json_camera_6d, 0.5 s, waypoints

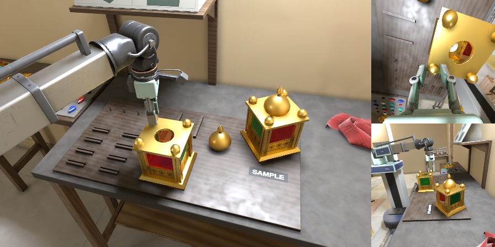R -92 -24 757, 6 74 67, 0 67 -74, 34. Camera 659, -6 -74 -67
{"arm": {"position": [-0.092, -0.024, 0.757], "rotation": [0.998, -0.045, -0.041, 0.000, 0.673, -0.740], "gripper": 0.034}}

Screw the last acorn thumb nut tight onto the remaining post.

{"arm": {"position": [-0.092, -0.024, 0.757], "rotation": [0.313, -0.653, 0.689, 0.948, 0.171, -0.268], "gripper": 0.034}}
